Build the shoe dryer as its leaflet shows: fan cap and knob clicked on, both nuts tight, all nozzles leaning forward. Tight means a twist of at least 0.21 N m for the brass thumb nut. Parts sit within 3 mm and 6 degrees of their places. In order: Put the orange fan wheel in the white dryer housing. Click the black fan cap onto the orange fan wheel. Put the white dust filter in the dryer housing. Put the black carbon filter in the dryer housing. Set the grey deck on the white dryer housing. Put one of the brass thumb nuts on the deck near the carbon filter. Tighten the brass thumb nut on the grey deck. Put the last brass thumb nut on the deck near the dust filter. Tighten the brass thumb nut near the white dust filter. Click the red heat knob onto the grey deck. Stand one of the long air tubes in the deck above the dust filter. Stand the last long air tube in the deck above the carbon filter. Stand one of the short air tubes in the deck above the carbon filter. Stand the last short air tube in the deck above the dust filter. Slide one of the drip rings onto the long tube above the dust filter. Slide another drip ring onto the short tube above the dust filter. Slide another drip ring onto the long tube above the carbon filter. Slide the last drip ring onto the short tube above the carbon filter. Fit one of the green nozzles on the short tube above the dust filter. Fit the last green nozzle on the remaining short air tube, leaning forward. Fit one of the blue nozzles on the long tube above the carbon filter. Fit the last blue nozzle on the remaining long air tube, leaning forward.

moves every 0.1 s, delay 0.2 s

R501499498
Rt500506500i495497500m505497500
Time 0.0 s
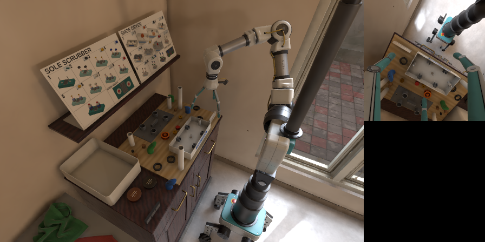C545 R545698478500600500455500411175t500404700i583548700m417548700e627600504

R501498498t500512500i490494500m510494500e501506507
R500497499t500511500i490494500m510494500e501506508
R500498499t500511500i491495500m509495500e500505507
Rt500511500i490495500m510495500e501503504
Rt500511500i491495500m509495500
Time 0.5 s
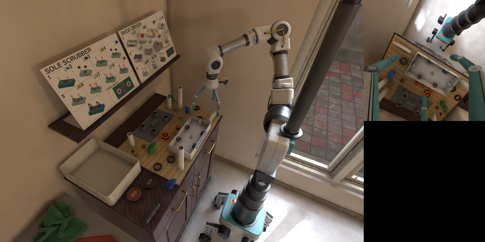C545 R545698478500600500455500411156t500415700i573542700m427542700e627601505

Rt500511500i491495500m509495500
Rt500511500i491494500m509494500
Rt500511500i491494500m509494500
Rt500511500i490494500m510494500
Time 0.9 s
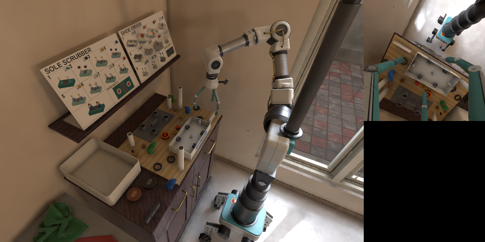C545 R545698478500600500455500411125t500432700i560535700m440535700e627601506

R501498497t500511500i490495500m510495500
Rt500511500i490495500m510495500
R501498497t500512500i490494500m510494500
Rt500500499i497498500m503498500
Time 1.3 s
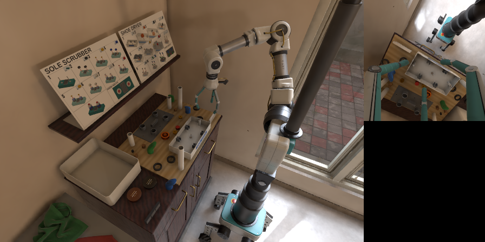C545 R545698478500600500455500411094t500447700i547527700m453527700e627601506

Rt500511498i486492498m514492498
Rt500504500i498499500m502499500
Rt500501501i498499500m502499500
R500496498t500498501e502496498
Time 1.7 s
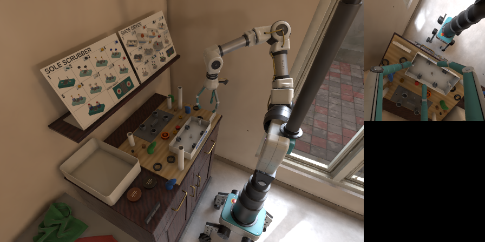C545 R545697477500600500455500411075t500455699i538522699m462522699e627601506

R500491498e503489495
R501483498e503483496
R501476498e503479499
R501471498e503477501
